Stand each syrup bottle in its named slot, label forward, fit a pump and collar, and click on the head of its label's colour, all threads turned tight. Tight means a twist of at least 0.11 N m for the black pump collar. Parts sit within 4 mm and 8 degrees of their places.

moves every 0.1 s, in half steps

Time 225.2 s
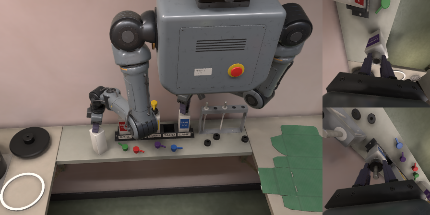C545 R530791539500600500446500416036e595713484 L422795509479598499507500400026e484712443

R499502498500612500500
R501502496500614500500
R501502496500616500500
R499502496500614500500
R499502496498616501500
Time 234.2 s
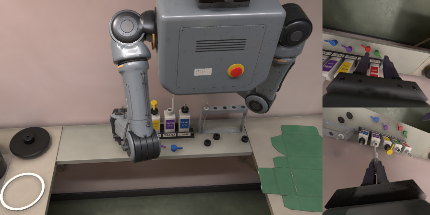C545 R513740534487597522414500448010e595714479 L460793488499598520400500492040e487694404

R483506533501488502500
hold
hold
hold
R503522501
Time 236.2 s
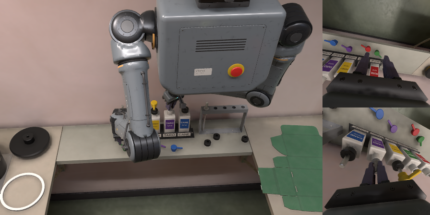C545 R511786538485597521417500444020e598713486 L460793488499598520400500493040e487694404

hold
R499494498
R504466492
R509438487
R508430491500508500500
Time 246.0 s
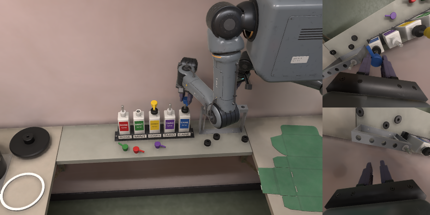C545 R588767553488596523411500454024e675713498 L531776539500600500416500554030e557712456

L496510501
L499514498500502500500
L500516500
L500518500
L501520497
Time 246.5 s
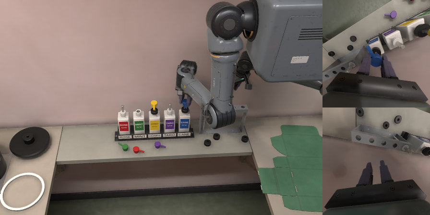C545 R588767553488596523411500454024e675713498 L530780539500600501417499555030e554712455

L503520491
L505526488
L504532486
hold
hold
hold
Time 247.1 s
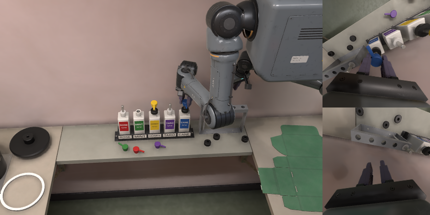C545 R587767553488596523411500454024e675713498 L531780539500600501417499555030e553712454

L500516492
L499502498
L500492500
L498486501
L498488501
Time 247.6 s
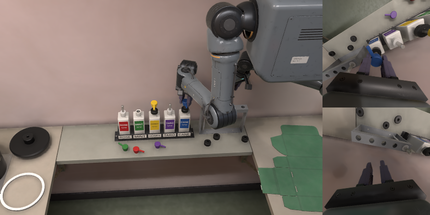C545 R588767552488596523411500454024e675713498 L530779539500600500417500555030e555712455

hold
hold
L500498500
R502498499
R518484499500508500500 L500506500
R541468496500516500500 L500514500500500500515
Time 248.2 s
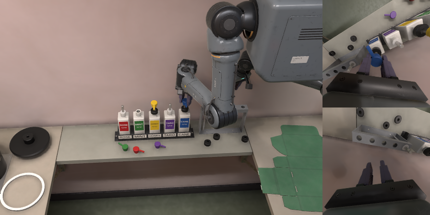C545 R589766552488596524410500456024e676713497 L530779539500600500417500555030e555712455

R564468491500520500500
R580476488500522500500 L500502500
R589484489500524500500
R591490489500526500500
R591498489499526498500
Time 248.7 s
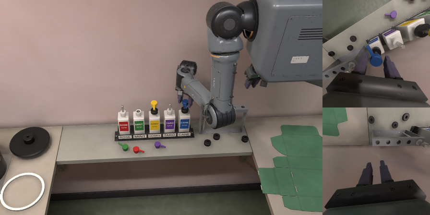C545 R611759550493596526403499477024e693712490 L530780539500600501417500555045e554712455

R586506488499524498500
R567516492500520500500
R546524494500514500500 L500494500
R522516497500508500500 L500462500
L507432502502498499484
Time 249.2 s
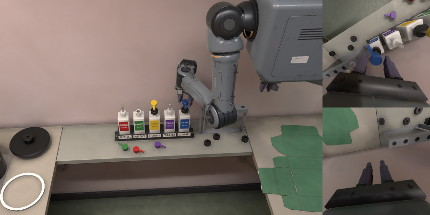C545 R627763547497597526400499493024e703708483 L530776539500600501417500555045e557712456

R501500502 L543440503510490499500
L577468506518480499500
L587498504523478499500
L586516507523480499500
R498500501 L578532503520484498500e335476474
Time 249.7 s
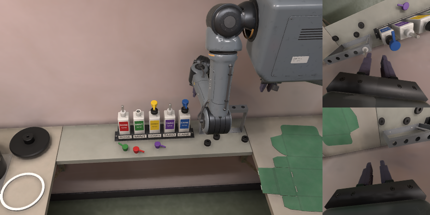C545 R627763547498597526400499493024e704708483 L548769541499599517409492541029e543708443

L565546499518484497500
L541540496515464493500
L514520498507428483500
L504506499502428480500
L503504497501462489500
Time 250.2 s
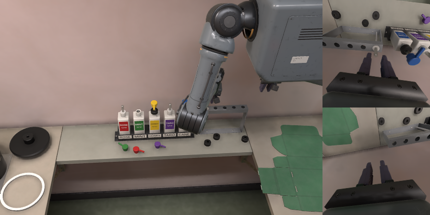C545 R627763547498596526400499493024e704708483 L558776540498597525400499497029e529705443

hold
hold
hold
hold
L500500500
R498500501
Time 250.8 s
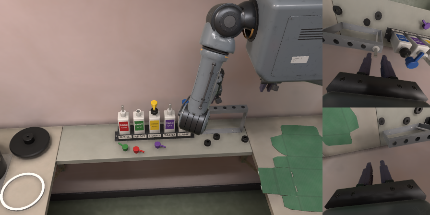C545 R627763547498596526400499493024e704708483 L558777540498597526400499493029e529705443

hold
hold
hold
L500530508
L501556516
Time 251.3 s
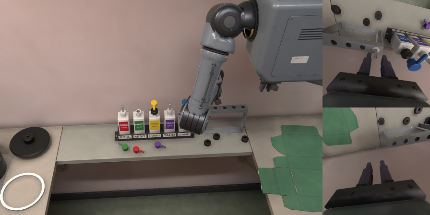C545 R626763547498596526400499493024e703708483 L558781541498597525400499493029e530706444

L501550516501500497500
L501532510
R499500498 L499518503500500500500
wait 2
L500500500500500500470
hold
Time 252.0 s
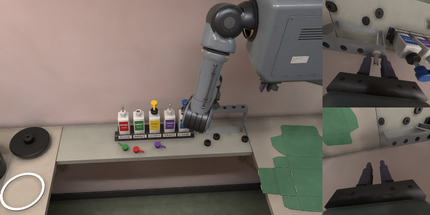C545 R626763547498596526400499493024e704708483 L558787543498597526400500493029e532708447

hold
hold
hold
hold
L500492500
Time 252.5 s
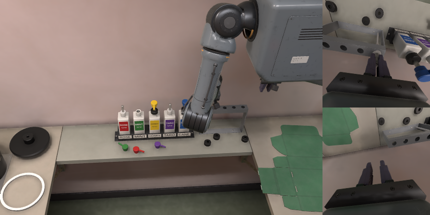C545 R626763547498596526400499493024e704708483 L558787544498597526400500493010e532708447

L500456500
L499418498
L499402498
L500400500
L500400500
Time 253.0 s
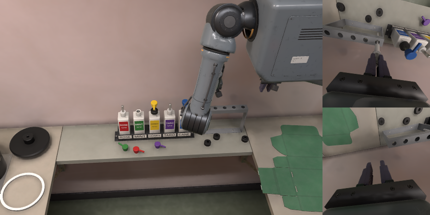C545 R626763547498596526400499493024e704708483 L558767543498597526400500493010e531706443

L500400500
L500400500
L495406504500496500500
L471436513500484500500
L444470522500470500500
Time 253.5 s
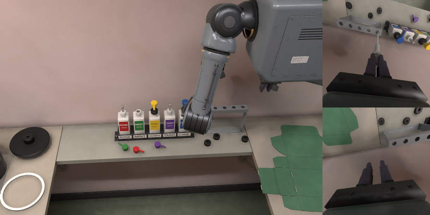C545 R626763547498596526400499493024e704708483 L555742544497596526401500488010e533707444

L429490520500462500500
L425496515500462500500
L423496509500462500500
L422496505499462503500
L420496506499462503500
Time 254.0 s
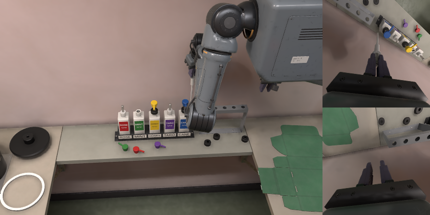C545 R627763547498596526400499493024e704708483 L535740548488597523411500454010e535709447

L422496505500462500500
L425498500500462500500
L422498499501462502500
L420498499501464502500
L424498496500464500500
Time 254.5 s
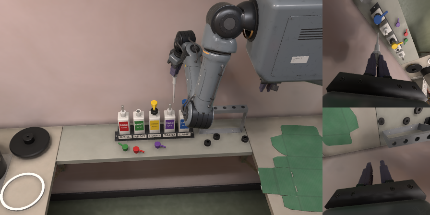C545 R626763547497596526400499493024e704708483 L513740548481597518433500426010e534710452

L425498494500462500500
L423498494501462502500
L422500493498462501500
L424500490498462501500
L425500488500464500500
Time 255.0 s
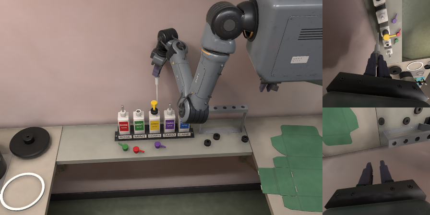C545 R626763547498596526400499493024e704708483 L492739546476597509464500407010e529710458

L425500481500464500500
L428502476501462502500
L432502471501462502500
L447506458500464500500
L462508453500468500500
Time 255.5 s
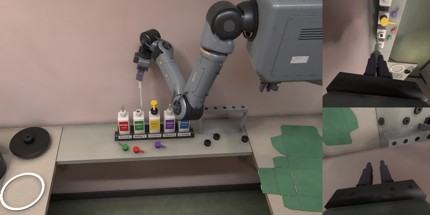C545 R626763548497596526400499493024e704708483 L473740539475597501499501400010e525710461

L482506468498482501500
L495500491
hold
hold
L500522500501500502500
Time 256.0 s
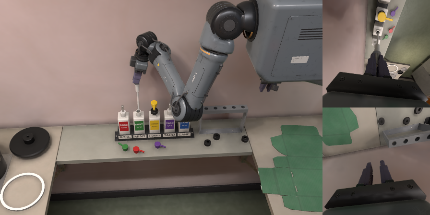C545 R626763547498596526400499493024e704708483 L471741534474597498507500400010e524709459

L501546502
L503570501
L501586502
L500594500
L500592500
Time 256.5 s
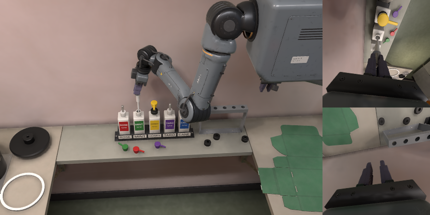C545 R626763547498596526400499493024e704708483 L471760535474597498507500400010e533712461

L500592500
L501590502
L500578500
L500562500
L500540500
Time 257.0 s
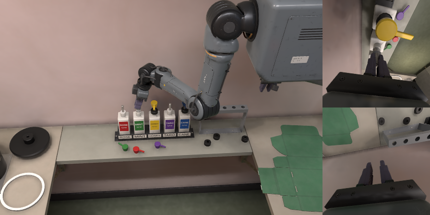C545 R626763547498596526400499493024e704708483 L471783535474596498507500400010e541714468

L503524501500500500514
hold
L499502498
hold
L500500500
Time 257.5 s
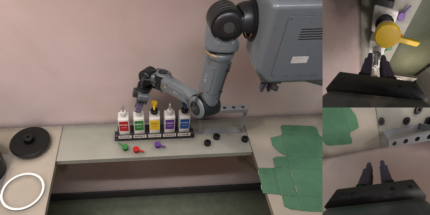C545 R626763547498596526400499493024e704708483 L471786535474596498507500400024e542714469

hold
L500494500
L508466500
L519436500500502500531
L535418500500514500500
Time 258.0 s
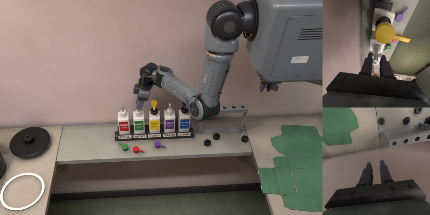C545 R626763547498596526400499493024e704708483 L473779535474596498506500400024e540713465

L551416497500528500500
L574432490499536498500
L590452485499536498500
L601476481499536498500
L604494478499536498500
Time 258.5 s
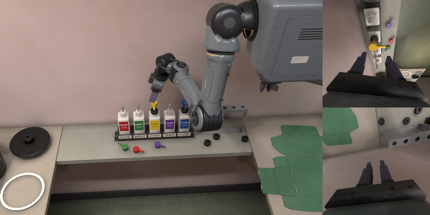C545 R626763547498597526400499493024e703708483 L494763532475597506476500403055e541709446

L606510478499536498500
L605520480499536498500
L603530481499536498500
L601536481499534498500
L600542484499534498500
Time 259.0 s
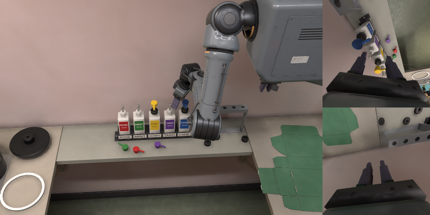C545 R626763547498596526400499493024e703708483 L523769526479597513445500416055e536701431

L598548484499536498500e458486494
L596554485499536498500e468494506
L592558486499534498500e479504515
L589562491499534498500e494512521
L586566492499536498500e506518525
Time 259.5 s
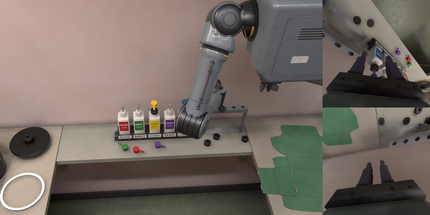C545 R626763547498596526400499493024e704708483 L548784522485597519421500439055e527701434

L582570496499536498500e517520528
L579574497497534499500e525522532
L574580502497534499500e528524537
L566584509499536498500
L553590515499536498500
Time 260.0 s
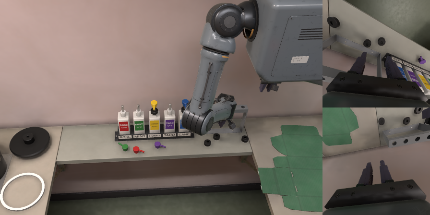C545 R626763547498596526400499493024e704708484 L569806523493597521405499469055e533707445

L544590520497534499500
L529580527497530499500
L513562527499524498500
L500534527
L498510528
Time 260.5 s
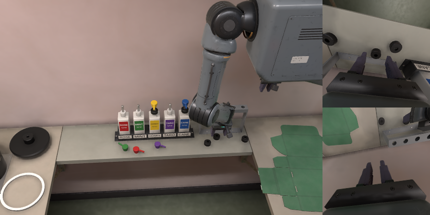C545 R626763547498596526400499493024e704708484 L576825529498598521400500493055e540712459

L500500519500500500500
hold
hold
hold
L497526505
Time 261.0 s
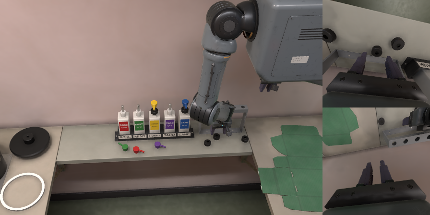C545 R626763547498596526400499493024e704708483 L576825532498598521400500493055e541713461

L496548508498500501500
L499544511
L500530506
L499516503
hold
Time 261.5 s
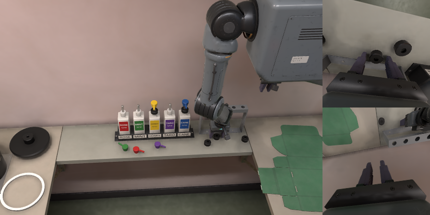C545 R626763547498596526400499493024e704708483 L575834534498598520400500493055e546714469

hold
L502500499500500500460
L499500498500500500460
L500500500500500500460
hold
hold
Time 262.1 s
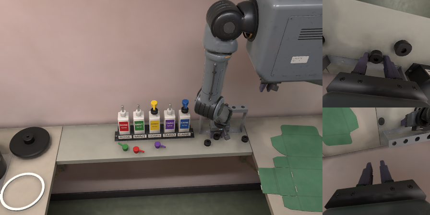C545 R626763547498596526400499493024e704708483 L575834534498598520400500493038e546714469

L500498500500500500460
L500498500500500500490
L500500500500500500490
L499494498500500500490
L501462491
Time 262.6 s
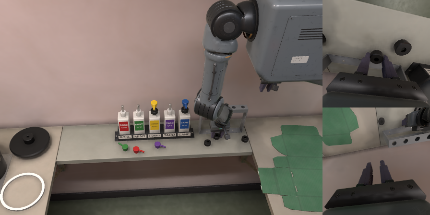C545 R626763548498596526400499493024e704708483 L575832533498598521400500493036e545714468

L501436483
L501452475
L501480468500498500500
L496476453500484500500
L486458440500470500500e479480433
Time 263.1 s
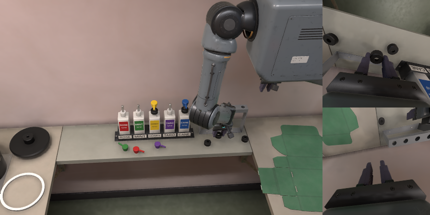C545 R627763548498596526400499493024e704708483 L575821524497598520401500485036e540711455

L471446440500464500500
L457440455500464500500
L446438468500464500500
L440438477501462502500
L435440487501462502500
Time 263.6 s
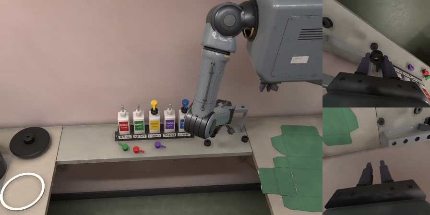C545 R626763547497596526400499493024e703708483 L562804513490598518412500452036e534704437

L433442493500462500500
L429444499500462500500
L429446501501462502500
L428448505501464502500
L427448508500464500500
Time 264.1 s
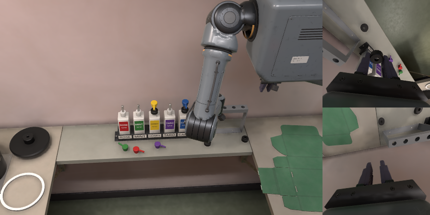C545 R626763547498596526400499493024e704708483 L542789514484598514435500424036e533698427

L426450512500462500500
L429454514498464501500
L427454514498464501500
L426454517501462502500
L424458519501462502500
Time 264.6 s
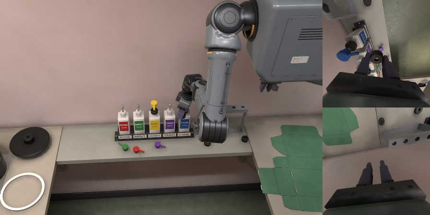C545 R626763547498596526400499493024e704708483 L522776517481598507465500406036e542699427

L424460519500464500500
L425462521500464500500
L423464522501464502500
L420466525499464503500
L420470525498464501500
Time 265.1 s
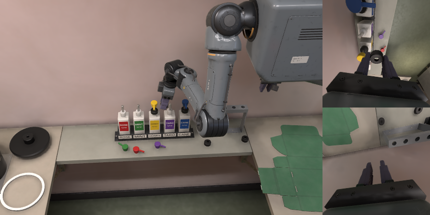C545 R626763547498596526400499493024e704708483 L501766523479598500500500400036e544706438

L420476527500462500500
L420482527500462500500
L421490529500464500500
L421500529501464502500
L427520527501464502500
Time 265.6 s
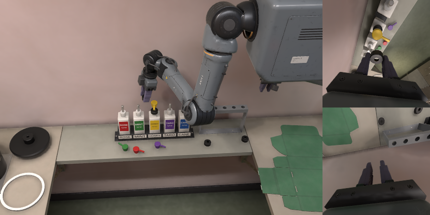C545 R626763547498596526400499493024e704708483 L479764531481598493535500406036e535711457

L436540524500464500500
L459556517500466500500
L480558508501472502500
L494538502501486502500
L500512500500496500500
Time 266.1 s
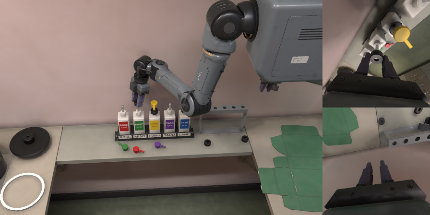C545 R627763547498596526400499493024e704708483 L471775534483598488556500417036e533713470

hold
hold
L503518501
L503536501
L502550499
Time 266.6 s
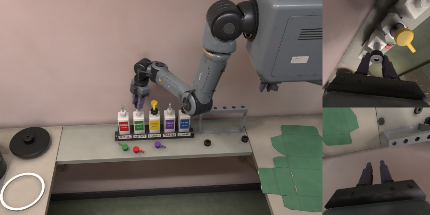C545 R626763547498596526400499493024e704708483 L471781534483598488556500417036e534713472

L500552500501500502500
L500546500
L500532500500500500512
L500516500
hold
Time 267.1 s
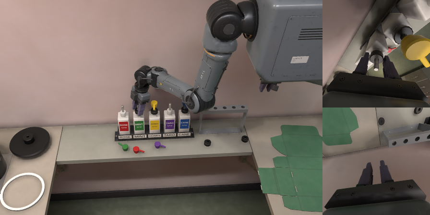C545 R626763547498596526400499493024e704708483 L471790534483598488556500417048e537714477

hold
L500500500502498499500
L501500502505490494500
L503500503509482489500
L503498503510480486500
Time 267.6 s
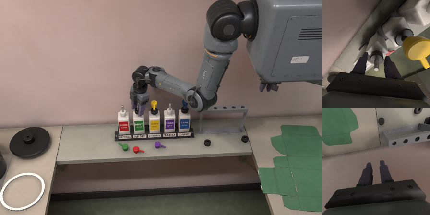C545 R626763547498596526400499493024e704708483 L471790534490599492563500423048e540714479

L504500501510478486500
L503500503513478488500
L505500503513480488500
L504500501506488494500
L500500500501496497500
